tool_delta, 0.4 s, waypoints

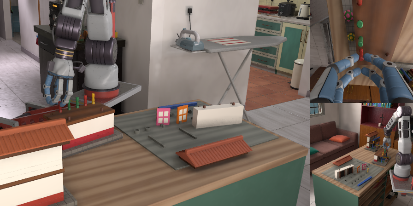R -316 447 1223, -17 97 -17, 70 0 -72, 8, tips 19 -12 147, 18 12 147, -18 7 144, -18 -8 144. Base. Camera 603, 2 34 94, 100 -5 0

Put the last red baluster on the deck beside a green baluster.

R498499489500500500512t500492500i500507500m500508501r500492501 B500500500
